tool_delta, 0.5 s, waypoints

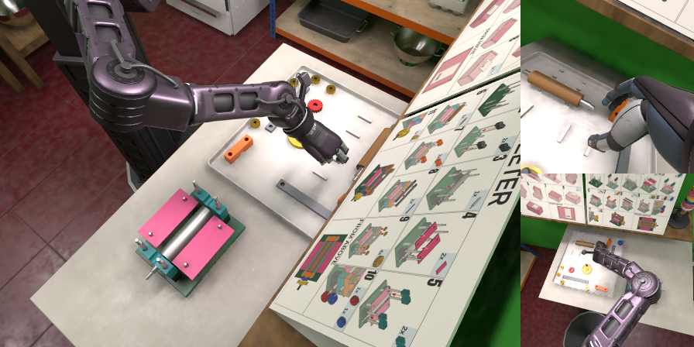R 121 679 428, 20 95 26, 78 1 -63, 47, tips 13 10 105, 19 69 106, 5 70 105, -8 33 55, -18 33 51. Base. Camera 802, -4 88 48, 100 4 0

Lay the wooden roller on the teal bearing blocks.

R606572580500492498501t500500500i500500500m500500500r500500500l500501500 B500500500
